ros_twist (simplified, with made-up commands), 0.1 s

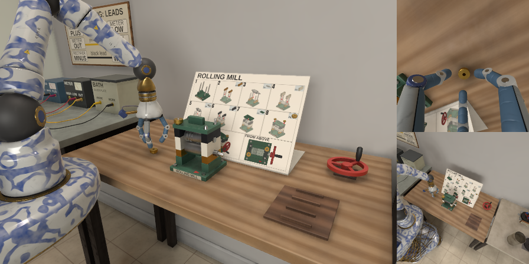R 444 -27 49, 0 -1 -100, 86 50 -1, 50, tips 0 -33 146, 28 17 147, -28 17 146. Base. Camera -169 -658 383, 77 54 -33, 56 -83 -4

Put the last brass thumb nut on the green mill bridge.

twist: {linear: {x: 0.001, y: -0.001, z: -0.015}, angular: {x: 0.00, y: 0.00, z: 0.00}}
gripper: {position: 0.050}
thumb: {thumb_x: 0.000, thumb_y: 0.000, thumb_z: 0.000}
index: {index_x: 0.000, index_y: 0.000, index_z: 0.000}
middle: {middle_x: 0.000, middle_y: 0.000, middle_z: 0.000}
cmd_vel: {linear: {x: 0.000, y: 0.000}, angular: {z: 0.00}}
